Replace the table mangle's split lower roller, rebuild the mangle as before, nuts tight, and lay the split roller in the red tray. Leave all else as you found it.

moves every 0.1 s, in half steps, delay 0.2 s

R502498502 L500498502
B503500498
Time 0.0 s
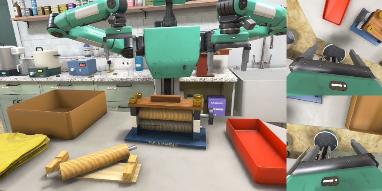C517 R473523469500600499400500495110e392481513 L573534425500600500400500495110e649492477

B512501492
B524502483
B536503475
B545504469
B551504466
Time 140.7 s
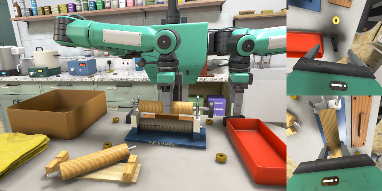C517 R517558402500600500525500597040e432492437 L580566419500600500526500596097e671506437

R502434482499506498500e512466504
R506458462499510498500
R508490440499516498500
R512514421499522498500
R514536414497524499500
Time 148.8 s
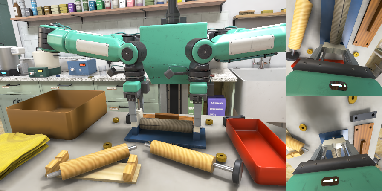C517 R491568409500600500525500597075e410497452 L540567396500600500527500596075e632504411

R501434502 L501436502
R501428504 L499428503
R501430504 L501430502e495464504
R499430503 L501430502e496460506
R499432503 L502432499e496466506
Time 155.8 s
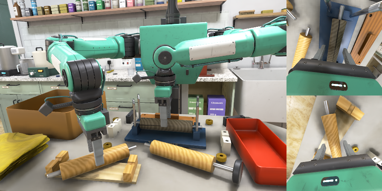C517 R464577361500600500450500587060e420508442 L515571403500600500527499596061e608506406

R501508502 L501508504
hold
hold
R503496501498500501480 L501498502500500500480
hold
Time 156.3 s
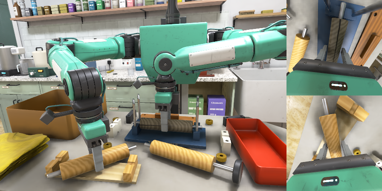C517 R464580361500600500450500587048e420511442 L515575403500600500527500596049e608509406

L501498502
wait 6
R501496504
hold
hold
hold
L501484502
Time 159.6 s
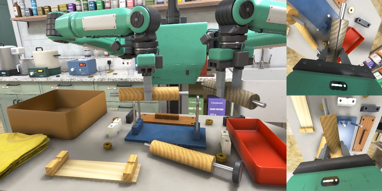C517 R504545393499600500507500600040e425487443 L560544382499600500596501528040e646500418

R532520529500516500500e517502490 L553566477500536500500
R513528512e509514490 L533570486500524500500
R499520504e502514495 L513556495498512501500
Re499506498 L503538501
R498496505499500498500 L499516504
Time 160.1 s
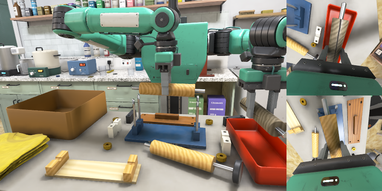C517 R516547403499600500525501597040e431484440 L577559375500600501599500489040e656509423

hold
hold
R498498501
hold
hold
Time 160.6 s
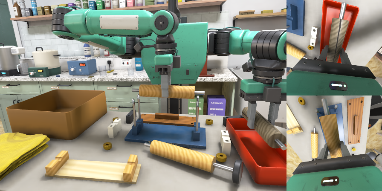C517 R516548403500600500525500597040e431485440 L578564374500600500599500487040e657511424

hold
hold
L497496503
R497498503 L495496504
hold
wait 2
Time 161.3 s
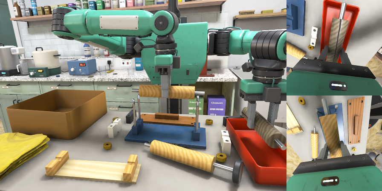C517 R516548403500600500525500597040e431485440 L577564374500600500599500487040e657511424

R494512502500502500500 L498508501500502500500
R492532501 L498524501
R492556501 L498544501
R494574502 L499554503
R496584501 L499548503
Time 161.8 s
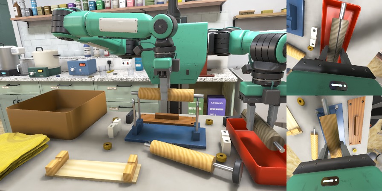C517 R515551403500600500526500597040e430487440 L577567374499600500599501487040e657512423

R499582503 L499534503
R499568504 L497522503
R499548504e506522494 L498514505
R499530503 L499504504e494496496
R501518502
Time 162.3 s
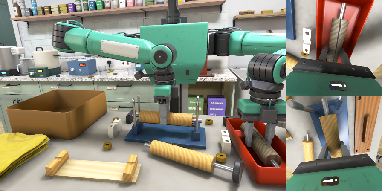C517 R515572403500600500526500597040e430498437 L577579374499600500599501487040e656517423

R499508503 L499496503
hold
hold
hold
R499500503501502502516
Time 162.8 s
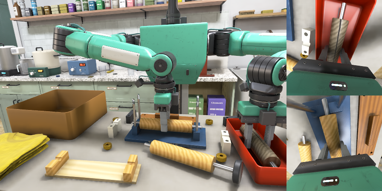C517 R515577403501600500526500597040e430500437 L577580374499600500599501487040e656517423

L499498503
R499498503
R499492503 L499500503499500498512
R499480503
R499466503 L499498503
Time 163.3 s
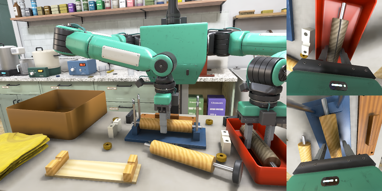C517 R515577403500600500527500596056e431500437 L577580374499600500599500486040e656517423

R497442503 L499496503
R493420505500498500504 L499490503
R481408507 L499478503
R467406510500500500511 L499466503
R444418516 L496456501
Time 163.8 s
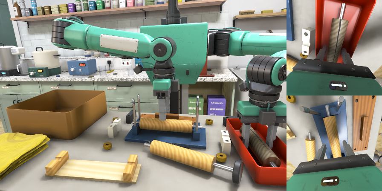C517 R513561403500600500526500597060e429492439 L577578374500600500599500487052e656516423

R422434519500500500510e438472547 L494450502500494500507
R406460523e427486556 L487454507500476500500
R401482525500500500510e422498562 L478462510500456500513
R397504526 L468472511500436500500
R401518525500500500507 L462480513500424500509
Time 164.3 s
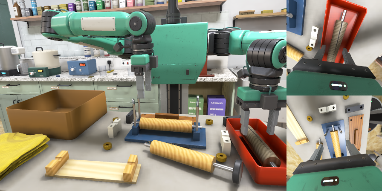C517 R493547408500600500526500596088e412486453 L575567375500600500600500503069e655512423

R408540522 L461484516500418500500
R422558519 L461488516502418499510
R446570515e466534531 L460490514502418499500
R467574510 L462494513499420498508
R485560505 L465500515499422498500
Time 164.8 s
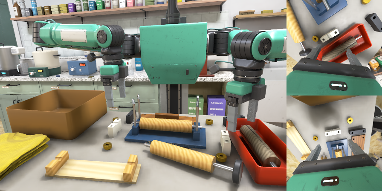C517 R471558413500600500526500597095e396494467 L564564378500600500573500569088e649511418

R495542504500500500503 L469508513500430500500e476498487
R501518502 L478514510500450500500
L487516507500470500500
L496512506500486500500
R501498502 L499504503498496501503
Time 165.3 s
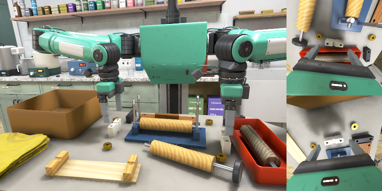C517 R469568413500600500526500597098e395498468 L557566381500600500530500595096e644510416

hold
L501498502500500500500
hold
hold
hold
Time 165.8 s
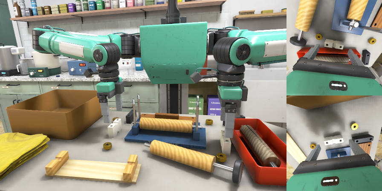C517 R469568413500600500526500597098e395498468 L557567381500600500526500597099e644511416

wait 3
R503498501 L503498503
R504498501
L503498501
hold
hold
R501508502500500500497 L501508502500500500497
R500520500500500500496 L503520501500500500495
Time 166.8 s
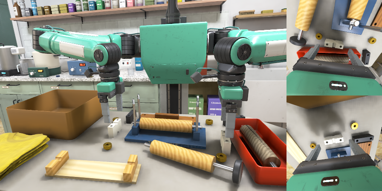C517 R470568413500600500526500597098e395498467 L557567381500600500526500597099e644511416

R500532500 L503534501
R502540499 L502540499
R503536501 L502536499
R501526502 L501526502500500500489
R501514502498500501489 L501516504
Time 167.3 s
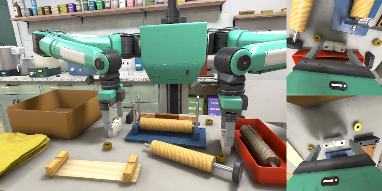C517 R470577413500600500526500597094e396502466 L558575380500600500526500597094e644515416

R501506502 L501506502
R501502502
hold
hold
R501498502500500500480 L501498502500500500480
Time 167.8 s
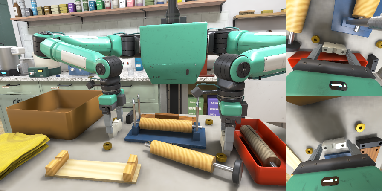C517 R470579413500600500526500597083e396503466 L558578380500600500526500597083e644516416

hold
hold
hold
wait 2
R501482502 L501484502
R503462501 L499468503
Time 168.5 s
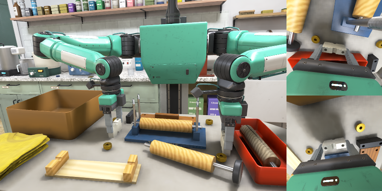C517 R470579413500600500526500597075e396503466 L558578380500600500526500597075e644516416

R509432501 L496444506
R518412502e509458497 L491426512499500503500
R531400497e519452487 L483412519
R543396495497500499500e526450482 L475404526
R551398495497500497500e531450478 L466406531499502503500
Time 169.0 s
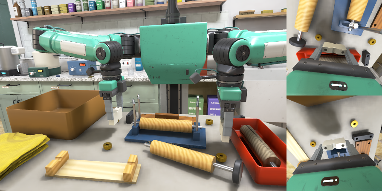C517 R473562412500600499526501597075e397495465 L556563382499600500526500597075e643510416

R555402493497500497500 L462410537
R557414493497498497500 L459414540499500503500
R551430495 L458418538499500503500e468452492
R537456495497500499500 L462434535499500503500e470460494
R523476498 L466450531499500503500
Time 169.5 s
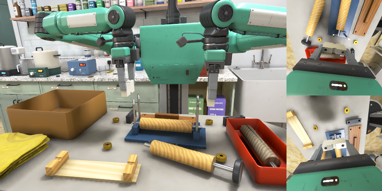C517 R487538410502600497526503597075e406483460 L546540391497600498527502596075e637498414

R511492500 L478476523
L486494515
hold
hold
hold
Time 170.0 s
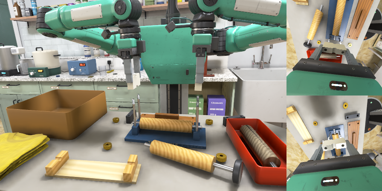C517 R490535409503600496526503597075e408482458 L540534396496600498527503596075e633494413

hold
L501500502
hold
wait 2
R503514503498500501500 L501508504
R505528502 L501518504
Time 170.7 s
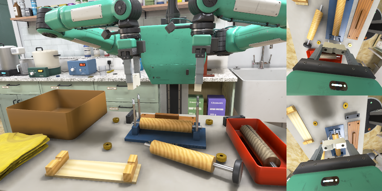C517 R490535409503600496526503597075e408482458 L540534396496600498527503596075e633495413

R505534502 L501526504
R503528501497500499500 L501530502
R503524501 L501526502498500501500
R501518504 L501518504
R501510504 L501514504
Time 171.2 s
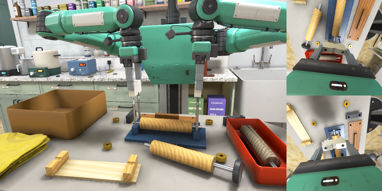C517 R491542409503600495526504597075e408485457 L540540396496600498527503596075e634497412

L501512502
L501506502
hold
hold
L501498502
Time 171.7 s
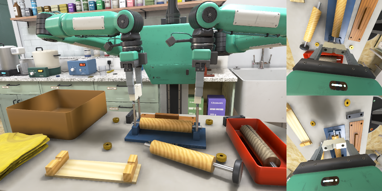C517 R491545409503600494526505597075e408486457 L541544396496600497527504596075e634499412

R501500502 L501500502
R499510503 L501510502
R499522503 L501520504
R501528502503500501500 L501528504501500497500
R503532501505500502500e512512485 L501532502504500494500
R502534499508500504500e512508485 L501536502506500494500
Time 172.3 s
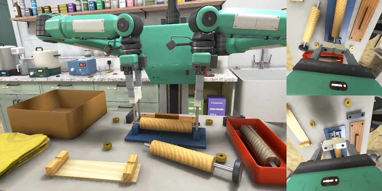C517 R491549409503600495526504597075e407488456 L541548396496600497527504596075e634501412

R502536499506500504500 L499538503504500494500
R503548501503500503500 L499548503
R501558502 L501560502
R501554502 L501556502
R501542502 L501542502
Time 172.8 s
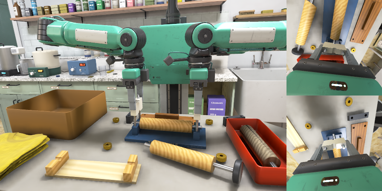C517 R491560409500600499526501597075e410491453 L540558396500600500527500596075e632505411

R501530502 L501528502
R501520502 L501518502
L501508502
hold
hold
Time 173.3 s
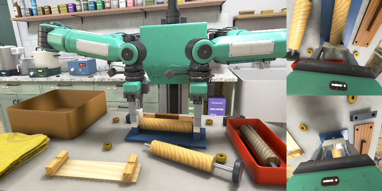C517 R491568409500600499526501597075e410496452 L540567396500600500527500596075e632511411

L501502502
L501500502
R501504502 L500500500
hold
L502500499
hold
L503500503
hold
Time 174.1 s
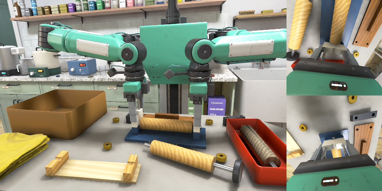C517 R491568409500600499526501597075e410496452 L540567396500600501527499596075e632511411

L501500504
hold
L499500503
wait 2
L498500501
hold
L500500500
L502502499
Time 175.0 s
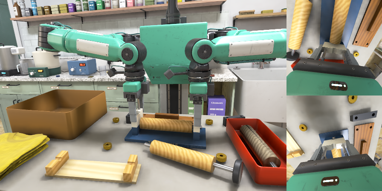C517 R491568409500600499526501597075e410496452 L540567396500600501527499596075e632511411

L501506502
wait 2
L501502502
L501500502
L500500500
L501500497
hold
L504500501
L505500502
L504500505
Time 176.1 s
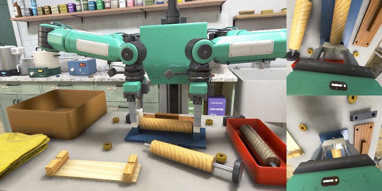C517 R491568409500600499526501597075e410497452 L540567396500600501527499596075e632511411

L502500506
L499500504
L497500503
L495500504
L496500501
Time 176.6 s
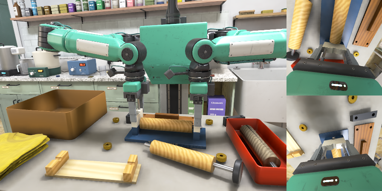C517 R491568409500600499526501597075e410496452 L540567396500600500527499596075e632511411

L497500499
L499500498
hold
L500502500
L501506502
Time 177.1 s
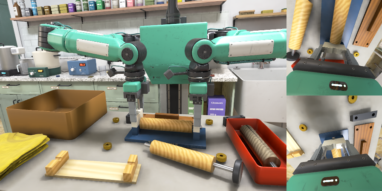C517 R491568409500600499526501597075e410497452 L540567396500600500527499596075e632511411

hold
hold
R501498502 L500498500
hold
hold
hold
L501498502
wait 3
R501498502500500500517 L501498502500500500517
hold
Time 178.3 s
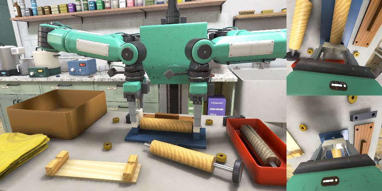C517 R491568409500600499526501597075e410496452 L540567396500600500527499596075e632511411

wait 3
R501500502 L501500502
R501496502 L501498502
R501482502 L501486504
R501464502 L501464504
R501438502 L501436504500502500500
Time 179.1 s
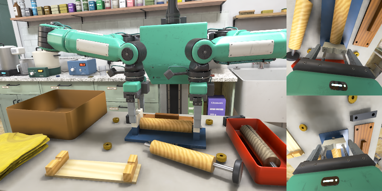C517 R491568409500600499526500597092e410496452 L540567396500600501527499596092e632511411

R506416498500502500497 L504416505500504500500
R514406486500504500500 L514408510500512500500
R523416470500508500495 L527414516500522500500
R539442450500510500500e549470470 L543440525500534500500
R551476435500514500495 L556474533500546500503
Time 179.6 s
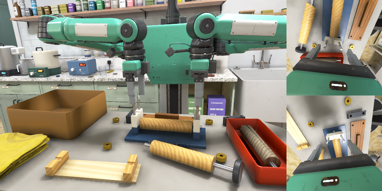C517 R493549407500600499528501596084e411489453 L542548397500600500533500594092e633503411

R557510427499516498500 L570512541501556502500
R559532422499518498495 L578538546501564502500
R559546422497518499500 L579552548500566500500
R558552424497518499495 L577558549500566500500
R556556425497518499500 L575562550500566500500e574532552
